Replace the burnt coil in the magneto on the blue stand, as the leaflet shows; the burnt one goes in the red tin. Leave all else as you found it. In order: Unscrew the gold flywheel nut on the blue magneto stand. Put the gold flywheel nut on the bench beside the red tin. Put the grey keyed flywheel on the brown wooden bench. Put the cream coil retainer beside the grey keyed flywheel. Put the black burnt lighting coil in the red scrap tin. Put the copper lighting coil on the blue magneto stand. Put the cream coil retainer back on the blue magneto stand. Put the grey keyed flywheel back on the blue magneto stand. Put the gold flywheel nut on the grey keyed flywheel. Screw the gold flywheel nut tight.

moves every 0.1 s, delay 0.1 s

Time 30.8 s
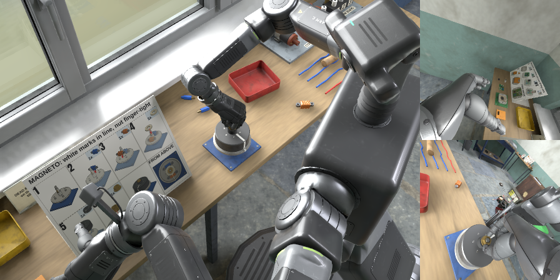C554 R510778463500600500596500471010t514530625i516565626m507545563r489542556l478542551e546698497 L427694324435565538539486591096t515512623i521394624m504394625r487393622l472396602e509657263

R500499501500552500500i499505499m500498507r500499503l500499503
R500499501499553500500t500497500m500498507r500498507l501498506e539499520
R501499501499552501500i499500500m500500506r500500504l501499503
R501500501500552501500m499501504r500499503
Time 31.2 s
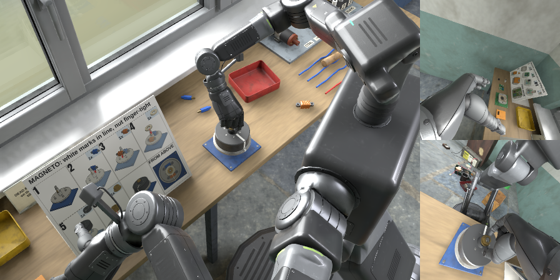C554 R510778463500600501548500413016t514525624i515570625m507543569r490541559l478540554e560699505 L427694324435565538539486591096t515512623i521394624m504394625r487393622l472396602e509657263

R501500501500552501500m499501503r500500502l500500502e545494515
R501499501500553501500t501501500
R501499501500551501500i500499500m500500502r500500502e535487509
R501499500499542501500r500500502l501500502e523484506
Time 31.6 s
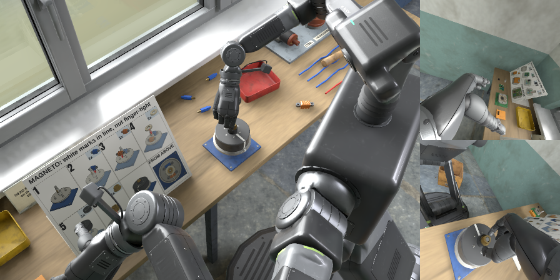C554 R510778463501600501474501404016t514525625i515569625m506543573r490541563l478540557e578697511 L428694325435565538539486591096t515512623i521394624m504394625r487393622l472396602e509657263

R501499499499533501500
R501500499500528501500r500500502e511493502
R501500499500527500500m500501500e515505501
R501499500499528500500e521519499
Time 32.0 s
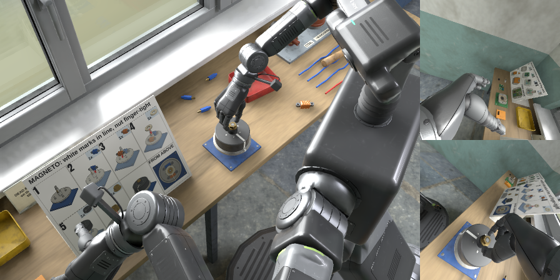C554 R510778463500600501428501431015t515526625i515569625m506543574r490541565l479540559e586692513 L428694324435565538539486591096t515512623i521394624m504394625r487393622l472396602e509657263

R501499501500529500500e523528497
R500500501500530500500l500499500e521531495
R500500501500534500500e516534492
R500500502501540500500
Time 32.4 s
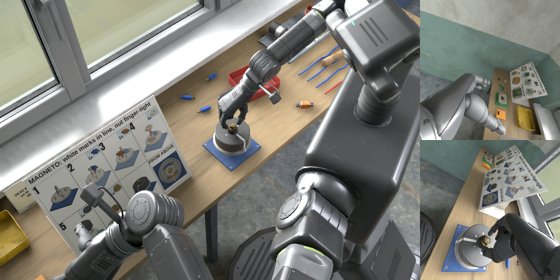C554 R511778463501600500406501466015t515526625i515569625m506544574r490541566l479539559e594702512 L428694324435565538539486591096t515512623i521394624m504394625r487393622l472396602e509657263

R499500501501546501500
R499499500501550501500
R499499500500552500500
R499500500500552500500e465536479
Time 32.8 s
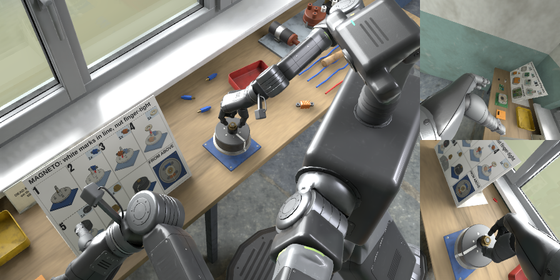C554 R511778463500600500404500530015t515526625i515569625m506544574r490541566l478539559e594716507 L428694324435565538539486591096t515512623i521394624m504394625r487393622l472396602e509657263

R500500500501544500500e463526481
R501500500501525499500
R500500500501508499500
hold
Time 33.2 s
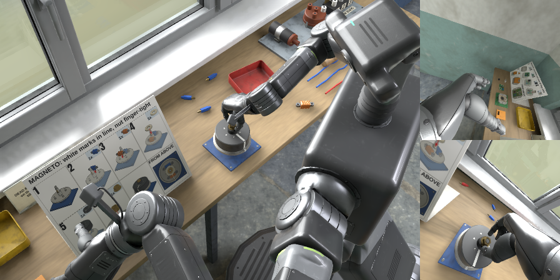C554 R511778463499600499438500578015t515526625i515569625m506544574r490541566l478539559e582727501 L428694324435565538539486591096t515512623i521394624m504394625r487393622l472396602e509657263

hold
R500500501500499499500t500505500i500496500
hold
R500500501500498500500t500505500i500496500
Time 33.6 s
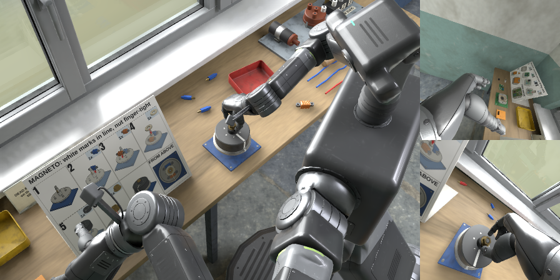C554 R511778463500600500438500579014t515527625i515568625m506544574r490541566l478539559e581727501 L428694324435565538539486591096t515512623i521394624m504394625r487393622l472396602e509657263

Rt500505500i501495500
R500500501500497500500t499500500
R500500501500493500500t500499500i501495500
R500500502500478500500t500504499i500498500
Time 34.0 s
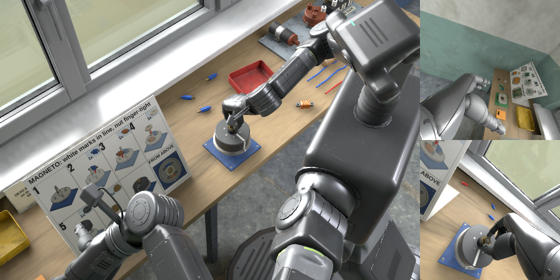C554 R511778463500600500436500577007t515531625i516563625m506544574r490541566l478539559e582727501 L428694324435565538539486591096t515512623i521394624m504394625r487393622l472396602e509657263

R500500501500462500500t501511497i501493498m500500498r500500498l500501499e527471518
R501500501499452500500t501517495i502488495m500500497r500500497l501500497
R500500501499449500500t500518494i502485494m500500497l501501497
R500500501499451500500t500517495m500500497r500500497
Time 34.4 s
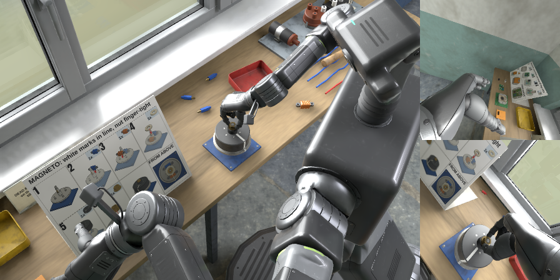C554 R511778463501600500408500539006t516532624i516561625m506544572r490541565l478539558e591717507 L428694324434565538539486591096t515512623i521394624m504394625r487393622l472396602e509657263

R500500501499453500500t500516495m500500497r500500497l501501498
R500500501499459500500m500500497l500500498e499471509
R500500501499465500500m500500497r500500497l500500498
R500500502499468500500e486476505
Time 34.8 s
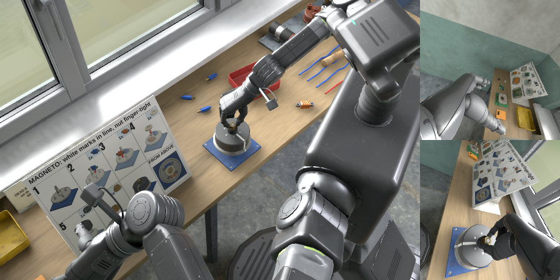C554 R511778463501600501404501473005t516532624i515561625m506544569r490541561l479540555e595705511 L428694324435565538539486591096t515512623i521394624m504394625r487393622l472396602e509657263

R500500502500469500500m500500497r500501497l500501498
R500500502500469500500
R500500502500469500500m500500497r500501497l500501498
R499500502500469500500e481501498
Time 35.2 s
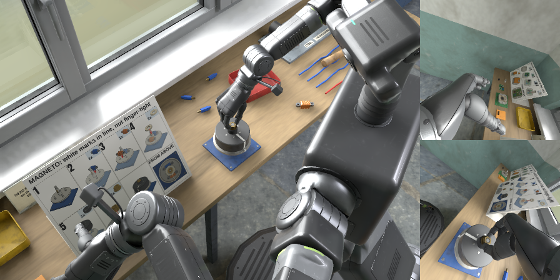C554 R511778463500600501426501433005t516533624i515562625m506544566r490541558l478541553e589697513 L428694324435565538539486591096t515512623i521394624m504394625r487393622l472396602e509657263

R499500501500462500500
R500500501500453499500t499515495m500501498r500501499l500501499
R500500501499448499500e461508491
R500500501499446499500
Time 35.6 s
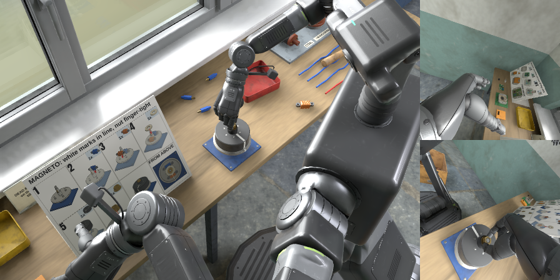C554 R510778463500600501472501404005t516533624i515562625m507544563r490542556l478541551e580699511 L428694324435565538539486591096t515512623i521394624m504394625r487393622l472396602e509657263

R499499501500447500500
R500499500500446500500e455501482
R500499500501447500500
R500499500501447499500
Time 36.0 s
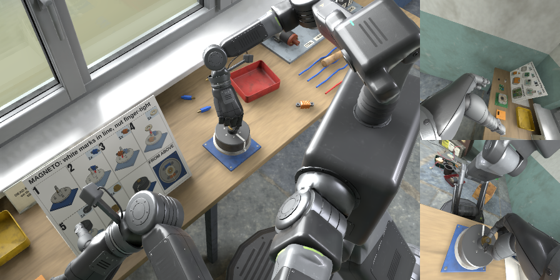C554 R511778463499600500548500412005t515533624i515562625m507545562r490542556l478542551e563701506 L428694324435565538539486591096t515512623i521394624m504394625r487393622l472396602e509657263

R500499500501447499500e464496480
R500499500501447499500
R500499500501446500500e473491483
R501499501500448500500
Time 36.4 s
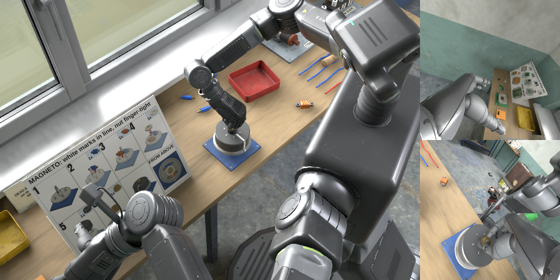C554 R510778463500600500595500470005t515533624i515562625m507545562r490542556l478542551e548700498 L427694324435565538539486591096t515512623i521394624m504394625r487393622l472396602e509657263

R501499501500465500500
R500499500501485499500
hold
hold
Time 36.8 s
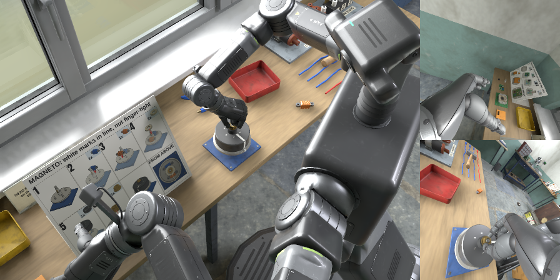C554 R510778463500600500598500521005t515533624i515562625m507545562r490542556l478542551e542698494 L427694324435565538539486591096t515512623i521394624m504394625r487393622l472396602e509657263

R501499501
hold
Rt500509498i501491498
Rt500502500i500498500
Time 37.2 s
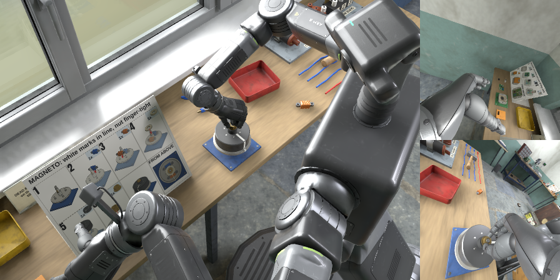C554 R510778463500600500598500521005t514533624i515562625m507545562r490542556l478542551e542698494 L427694324435565538539486591096t515512623i521394624m504394625r487393622l472396602e509657263

R501499501500509501500t500499500i500501500
R500500500500528501500t500499500i500502500e509503506
R500500500499545500500t500498499i500502499
R500500501499552500500t500498500i500502500e522506515
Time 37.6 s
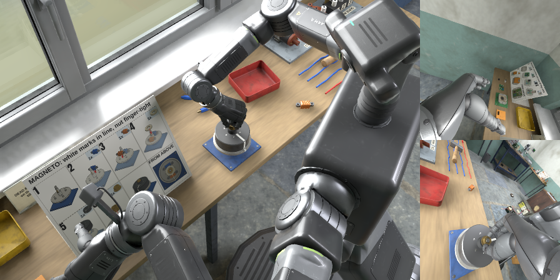C554 R510778463500600501600500494009t514531625i515564625m507545562r490542556l478542551e543698495 L428694324435565538539486591096t515512623i521394624m504394625r487393622l472396602e509657263

R501500501500554500500t500497500i500503500
R501499501500554500500
R501499501499554501500t501498500m500500501e538502520
R501499501499553501500t501497500i500499500m500499505r500498503l500500503
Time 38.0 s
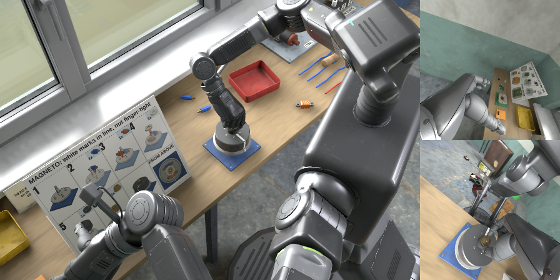C554 R510778463500600501566500425013t514528624i515567625m507545562r490542556l478542551e555701502 L427694325435565538539486591096t515512623i521394624m504394625r487393622l472396602e509657263

R501499501500554501500i500499500m500499506r500498506l501498505
R501500501500555501500i499500500m500500506r500498505l501497506e545497516
R501500501499553501500i500501500m500500504l500499503
R501499501499551501500m500501504r500500502l500500502
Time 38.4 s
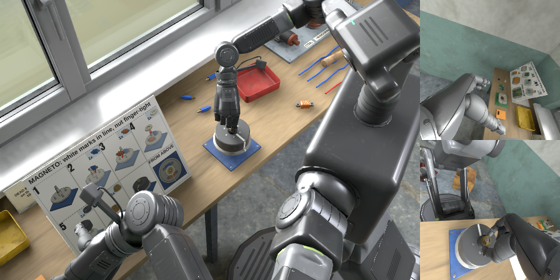C554 R510778463501600501492501400015t515526624i515567625m507544569r490540562l479540556e573700509 L428694325435565538539486591096t515512623i521394624m504394625r487393622l472396602e509657263

R501499500500548501500m500500502r500500502l500500502e530484508
R501499500500541501500m500500502r500500502
R501499499500534501500m500500502r500500502
R501500499499530500500r500500502l501500501e517503501
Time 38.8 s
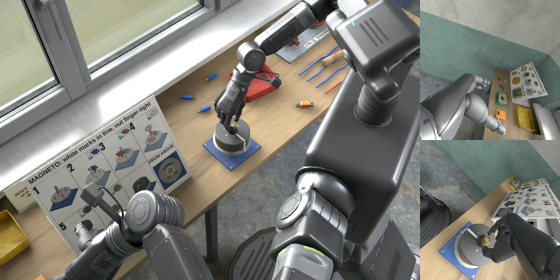C554 R511778464500600501433501426015t515526624i515568625m507544572r490540564l478540558e586695513 L428694324435565538539486591096t515512623i521394624m504394625r487393622l472396602e509657263

R500499499499530500500r500500502e520518498
R501500500500532500500m499499501e524528496
R500500501500533500500e521533493
R500500501500536500500m500499501
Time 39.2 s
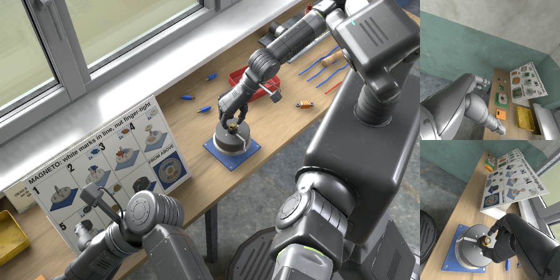C554 R511778463501600500407501462015t515526624i515568625m506544573r490540566l479540559e594701512 L428694324435565538539486591096t515512623i521394624m504394625r487393622l472396602e509657263

R500500502501542500500
R499499501501546501500
R498499500501551501500
R499500501501553500500
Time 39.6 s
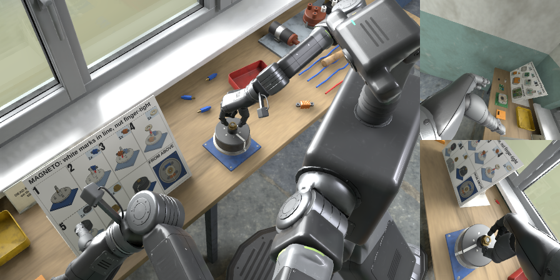C554 R511778463500600500403500523015t515526624i515568625m507543574r490540566l479540559e596714508 L428694324435565538539486591096t515512623i521394624m504394625r487393622l472396602e509657263

R500500500500554500500
R500500500501551499500e460534475
R500500500501532499500
R500500500501512499500
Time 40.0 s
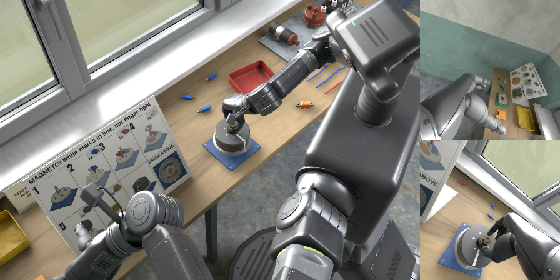C554 R511777463499600499444500583015t515526624i515568625m507543574r490540566l479540559e584729499 L428694324435565538539486591096t515512623i521394624m504394625r487393622l472396602e509657263

hold
hold
Rt500503500i499497500
R499500500t500505500i500495500
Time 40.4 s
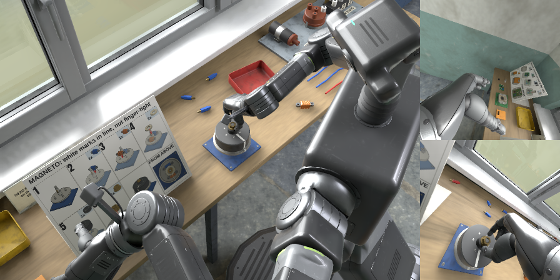C554 R511778463500600500448500585015t515526624i515568625m507543574r490540566l479540559e581731498 L428694324435565538539486591096t515512623i521394624m504394625r487393622l472396602e509657263

R499500500500499500500t500505500i500495500
R500500501500498500500t500504500i500495500
R500499501500497500500t500504500i500495500
R500499501500493500500t500499500i501495500
